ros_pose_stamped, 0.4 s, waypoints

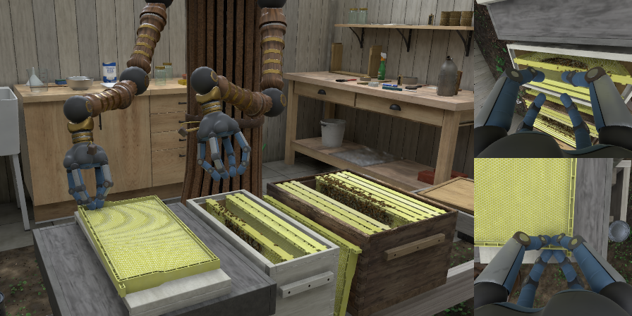R 884 -108 805, 28 28 -92, 4 -96 -28, 17, tips 0 -19 178, 12 -5 179, -4 18 177, -17 4 177. L 736 257 895, 23 35 -91, 4 -94 -35, 54, tips 0 37 179, 36 0 179, 0 -37 179, -37 0 179. Camera 1973 601 1319, -93 -24 -28, -25 97 2
right_pose: {position: {x: 0.8840, y: -0.1085, z: 0.8053}, orientation: {x: -0.979, y: 0.000, z: -0.144, w: 0.142}}
right_gripper: {position: 0.0170}
right_thumb: {thumb_x: 0.0000, thumb_y: -0.0188, thumb_z: 0.1782}
right_index: {index_x: 0.0121, index_y: -0.0051, index_z: 0.1794}
right_middle: {middle_x: -0.0043, middle_y: 0.0178, middle_z: 0.1768}
right_ring: {ring_x: -0.0175, ring_y: 0.0036, ring_z: 0.1772}
left_pose: {position: {x: 0.7364, y: 0.2574, z: 0.8954}, orientation: {x: -0.977, y: -0.001, z: -0.117, w: 0.177}}
left_gripper: {position: 0.0537}
left_thumb: {thumb_x: 0.0000, thumb_y: 0.0368, thumb_z: 0.1791}
left_index: {index_x: 0.0364, index_y: 0.0003, index_z: 0.1788}
left_middle: {middle_x: -0.0004, middle_y: -0.0365, middle_z: 0.1786}
left_ring: {ring_x: -0.0368, ring_y: -0.0003, ring_z: 0.1791}

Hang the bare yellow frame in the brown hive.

right_pose: {position: {x: 0.8838, y: -0.1105, z: 0.8281}, orientation: {x: -0.983, y: -0.013, z: -0.171, w: 0.073}}
right_gripper: {position: 0.0006}
right_thumb: {thumb_x: 0.0000, thumb_y: -0.0086, thumb_z: 0.1726}
right_index: {index_x: -0.0050, index_y: 0.0019, index_z: 0.1694}
right_middle: {middle_x: 0.0037, middle_y: 0.0068, middle_z: 0.1708}
right_ring: {ring_x: -0.0065, ring_y: -0.0064, ring_z: 0.1712}
left_pose: {position: {x: 0.7374, y: 0.2570, z: 0.8958}, orientation: {x: -0.978, y: -0.003, z: -0.119, w: 0.171}}
left_gripper: {position: 0.0935}
left_thumb: {thumb_x: 0.0000, thumb_y: 0.0575, thumb_z: 0.1791}
left_index: {index_x: 0.0580, index_y: 0.0003, index_z: 0.1788}
left_middle: {middle_x: 0.0002, middle_y: -0.0576, middle_z: 0.1786}
left_ring: {ring_x: -0.0578, ring_y: -0.0003, ring_z: 0.1790}
